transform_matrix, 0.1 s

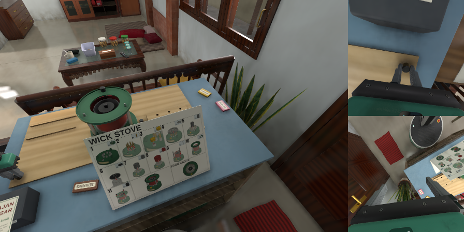R 389 -425 543, 0 0 -100, 0 100 0, 110. L 398 656 31, 1 1 -100, -35 94 1, 21. Base. Head 0 47. Camera 133 1 678, 68 0 -73, 0 -100 0
right matrix: -1.000 0.000 -0.002 0.389 0.000 1.000 0.000 -0.425 0.002 0.000 -1.000 0.543; gripper: 0.110
left matrix: -0.938 -0.348 0.005 0.398 -0.348 0.938 0.010 0.656 -0.009 0.008 -1.000 0.031; gripper: 0.021
base: 0.000 0.000 0.000
head: 0.000 0.819

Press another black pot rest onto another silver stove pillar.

right matrix: -1.000 0.000 -0.002 0.389 0.000 1.000 0.000 -0.425 0.002 0.000 -1.000 0.544
left matrix: -0.938 -0.346 0.006 0.398 -0.346 0.938 0.009 0.656 -0.008 0.006 -1.000 0.032; gripper: 0.000
head: -0.002 0.818
